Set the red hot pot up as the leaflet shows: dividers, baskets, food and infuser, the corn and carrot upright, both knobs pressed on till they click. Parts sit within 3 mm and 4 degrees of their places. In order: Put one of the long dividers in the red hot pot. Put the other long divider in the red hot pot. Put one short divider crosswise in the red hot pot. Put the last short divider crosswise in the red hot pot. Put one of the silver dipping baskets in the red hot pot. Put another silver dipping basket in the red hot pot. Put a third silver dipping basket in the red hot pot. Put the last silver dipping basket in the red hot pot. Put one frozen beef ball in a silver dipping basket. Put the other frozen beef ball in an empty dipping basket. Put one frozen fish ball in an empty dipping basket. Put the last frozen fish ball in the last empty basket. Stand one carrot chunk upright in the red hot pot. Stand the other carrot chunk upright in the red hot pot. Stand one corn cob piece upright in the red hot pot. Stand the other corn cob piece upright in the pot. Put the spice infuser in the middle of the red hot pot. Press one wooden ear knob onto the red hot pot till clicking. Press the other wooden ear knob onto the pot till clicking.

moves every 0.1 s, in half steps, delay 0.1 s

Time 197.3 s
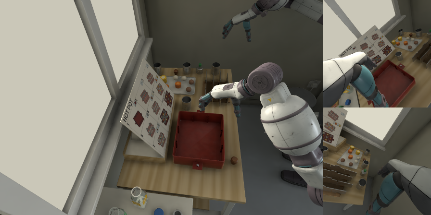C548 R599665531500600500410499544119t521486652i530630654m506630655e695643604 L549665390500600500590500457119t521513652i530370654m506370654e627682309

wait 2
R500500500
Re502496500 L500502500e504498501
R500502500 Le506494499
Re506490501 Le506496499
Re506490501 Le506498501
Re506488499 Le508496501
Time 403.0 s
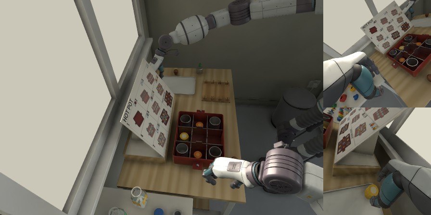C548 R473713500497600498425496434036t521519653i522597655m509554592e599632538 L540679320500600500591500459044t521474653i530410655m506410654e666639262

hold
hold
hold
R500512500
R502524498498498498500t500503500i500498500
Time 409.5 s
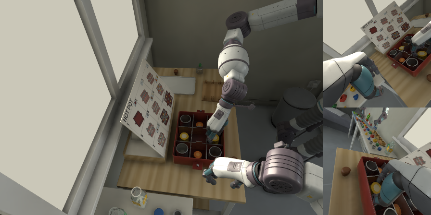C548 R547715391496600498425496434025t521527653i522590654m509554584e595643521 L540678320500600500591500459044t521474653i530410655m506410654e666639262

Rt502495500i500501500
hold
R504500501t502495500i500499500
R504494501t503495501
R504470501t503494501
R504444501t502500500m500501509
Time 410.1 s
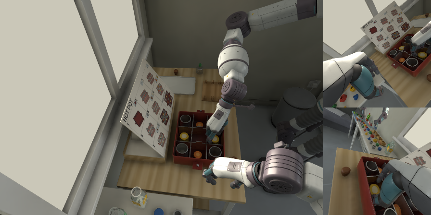C548 R547715391497600498425496434027t521525653i522591654m509554584e595643521 L540679320500600500591500459044t521474653i530410655m506410654e666639262

R503436509t500506500i500496501
R500448522t499506500e496464526
R499472557t499505500i500496500e510468550
R498488587t499505500i500496500e528474574
R498500607500500498500t500503499i501495499m500500499e542478590
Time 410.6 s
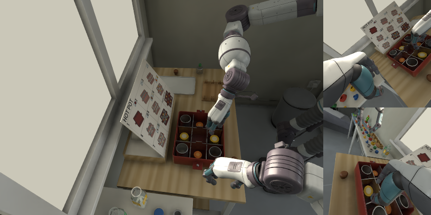C548 R548702396496600498425496434023t522528653i522587655m509555593e594635527 L540678320500600500591500459044t521474653i530410655m506410654e666639262

R499500613t500501500i500498500m499500500e546474591
R501500614t500501500e550472590
R499500613502500498500m500500501e554472586
R497500613e557468581
R497502613e558468577
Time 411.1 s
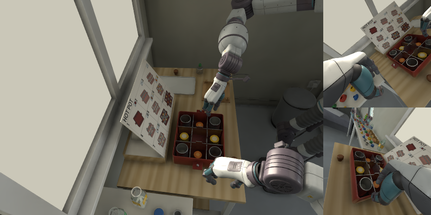C548 R548702425497600498425496434018t522531653i523584655m508554593e607629550 L540678320499600500591501459044t521474653i530410655m506410654e666639262

R497500613e561466573
R499502613500500498500e561466569
R499498613e562464563
R499502611e563466559
R497498613e562464553
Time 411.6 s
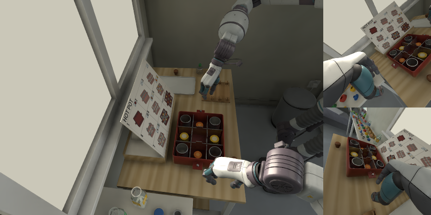C548 R548703455497600499425497434017t522532653i523584655m509554593e624620569 L540679320500600500591500459044t521474653i530410655m506410654e666639262

R499502613502500498500e561466547
R497500613e560466543
R499500613
R499500613500500498500
R497500613
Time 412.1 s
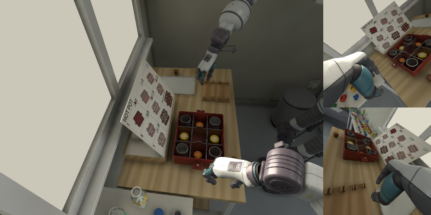C548 R548702485497600500425498434017t522532653i523584655m509554593e641612582 L540678320500600500591500459044t521474653i530410655m506410654e666639262

R497502613e552476527
R499502613
R499498613502500498500
R499500613
R498500609
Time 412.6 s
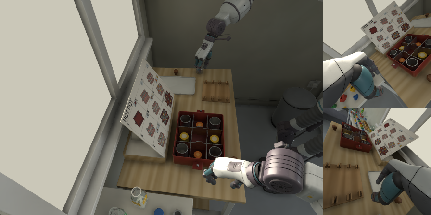C548 R548702514498600500425499434017t522532653i523584655m509554593e655607589 L540678320500600500591500459044t521474653i530410655m506410654e666639262

R497504601e533494512
R498514575
R499524544
R501520518
hold
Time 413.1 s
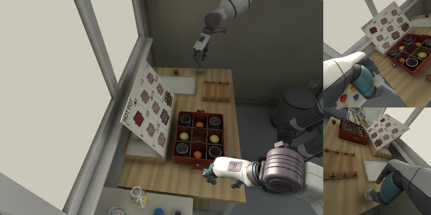C548 R548705536499600500425499434017t522532653i523584655m509554593e663607592 L540678320500600500591500459044t521474653i530410655m506410654e666639262

hold
hold
R500514498500500498500
R501528496t500502500i501497500
R500536498t500505500i501494500
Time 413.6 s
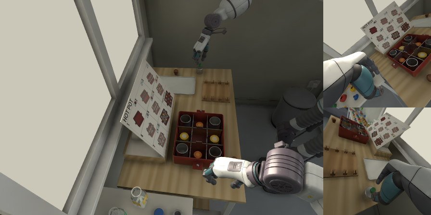C548 R548707537499600500425500434017t522532653i523584655m509554593e662608592 L540678320500600500591500459044t521474653i530410655m506410654e666639262

R500532500
R500520500t499504500i500494500
Rt499504500i500494500
R500498500t500504500i501494500
Rt500502500i500499500
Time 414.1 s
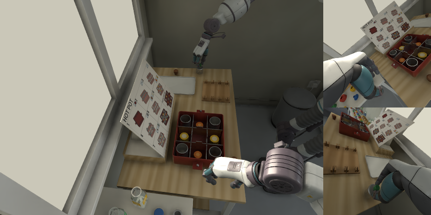C548 R548713537500600500425500434008t521537653i523576655m509555593e661610591 L540678320500600500591500459044t521474653i530410655m506410654e666639262

Rt501505498i501494498m500500499
Rt501510497i501489496m500499496
Rt501514496i502485495
Rm500500496
R500494498t502514496m500500496
